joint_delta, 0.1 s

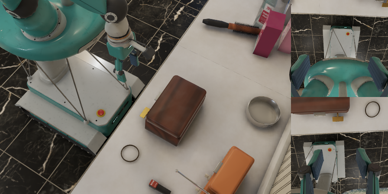R joints -8 16 112 -29 48 26, 468 -207 250, 17 -1 -99, -1 -100 0, 58. L joints -35 25 79 -16 88 37, 438 35 401, 0 0 -100, 0 -100 0, 96. Torso joints 507. Camera 795 -694 1091, -24 44 -86, 86 52 3

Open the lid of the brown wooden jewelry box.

R481569503441418586500 L500500499500500499500
